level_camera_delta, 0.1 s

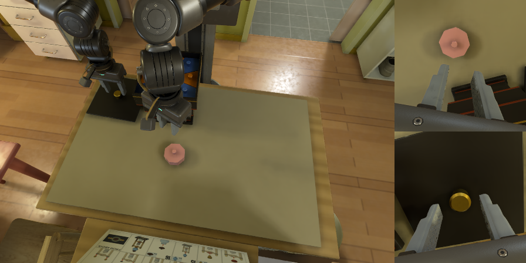R -290 635 500, 0 100 0, -98 0 20, 50. L -72 515 283, -4 100 -6, -83 -1 55, 30. Base. Camera 696, 1 89 46, 100 -1 0

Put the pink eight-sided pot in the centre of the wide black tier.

R500500500500500500500 L503549483501500498500 B500500500
